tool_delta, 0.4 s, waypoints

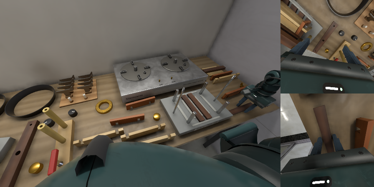R 569 498 346, 0 100 0, -34 0 94, 35. L -539 279 189, 0 100 0, 80 0 60, 110. Base. Head -18 48. Camera 1317, 0 74 67, 100 0 0

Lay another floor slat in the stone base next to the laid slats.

R500500498500500500465 L500500500 B500500500
